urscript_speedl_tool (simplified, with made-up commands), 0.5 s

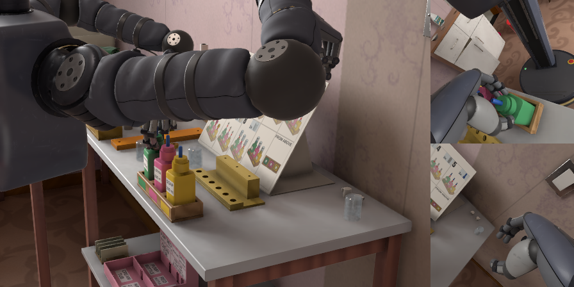R 166 270 1091, 0 100 0, 79 0 62, 38, tips 15 21 125, 24 73 125, 6 73 125, -10 40 66, -21 39 60. L -126 474 1340, -1 100 1, 27 -1 96, 37, tips 15 -21 124, 24 -73 125, 7 -73 126, -10 -40 64, -22 -40 57. Base. Camera 1413, 0 34 94, 100 -1 0

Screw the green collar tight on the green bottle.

right: speedl(in_tool([0.000, 0.000, 0.000, 0.00, 0.00, 0.00]), a=5)
right: rq_move(155)
right: set_thumb([0.000, 0.000, 0.000])
right: set_index([0.000, 0.000, 0.000])
right: set_middle([0.000, 0.000, 0.000])
right: set_ring([0.000, 0.000, 0.000])
right: set_little([0.000, 0.000, 0.000])
left: speedl(in_tool([0.002, 0.000, 0.000, 0.00, 0.00, -1.74]), a=5)
left: rq_move(156)
left: set_thumb([0.000, 0.000, 0.000])
left: set_index([0.000, 0.000, 0.000])
left: set_middle([0.000, 0.000, 0.000])
left: set_ring([0.000, 0.000, 0.000])
left: set_little([0.001, 0.001, 0.002])
set_base([0.000, 0.000, 0.000])
